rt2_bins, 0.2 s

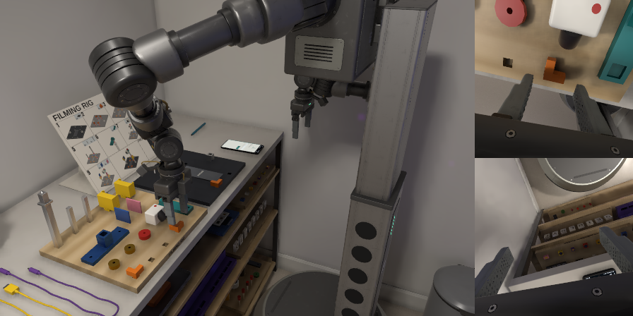R 226 -222 97, 0 0 -100, 0 100 0, 110. L 329 404 67, -7 5 -100, 10 -99 -5, 52. Base. Camera -258 1043 703, 46 -75 -48, -86 -51 -2

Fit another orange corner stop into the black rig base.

0 128 128 128 128 128 128 0 128 129 113 124 129 128 135 128 128 128
